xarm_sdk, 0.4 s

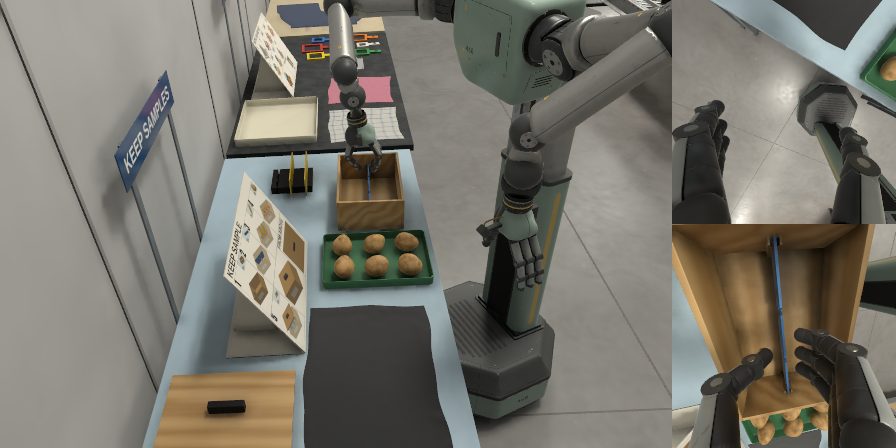R 379 -204 139, -12 7 -99, -90 42 14, 25, tips 0 -22 144, 23 20 146, 0 20 147, -23 20 147. L 348 439 229, 0 0 -100, 0 -100 0, 126, tips 0 76 145, 23 -74 147, 0 -74 147, -23 -74 147. Base. Camera 1027 1154 1052, -29 -74 -60, -91 40 -5
right.set_servo_cartesian([379.5, -204.3, 138.5, 171.7, 0.8, -115.1])
right.set_gripper_position(166)
right.move_thumb(0.0, -22.3, 144.4)
right.move_index(23.0, 20.2, 146.2)
right.move_middle(0.0, 20.0, 146.8)
right.move_ring(-23.0, 20.1, 146.8)
left.set_servo_cartesian([347.9, 439.4, 229.3, 179.9, 0.1, 0.0])
left.set_gripper_position(850)
left.move_thumb(0.0, 75.7, 144.9)
left.move_index(23.0, -74.1, 146.5)
left.move_middle(0.0, -74.1, 146.5)
left.move_ring(-23.0, -74.1, 146.5)
base.move(0.0, 0.0, 0.0)

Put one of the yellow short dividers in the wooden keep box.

right.set_servo_cartesian([417.4, -282.9, 149.8, 172.4, 0.4, -114.4])
right.set_gripper_position(167)
right.move_thumb(0.0, -22.8, 144.3)
right.move_index(23.0, 19.9, 146.4)
right.move_middle(0.0, 20.4, 146.9)
right.move_ring(-23.0, 20.4, 146.9)
left.set_servo_cartesian([347.9, 439.0, 229.7, 179.9, 0.0, 0.0])
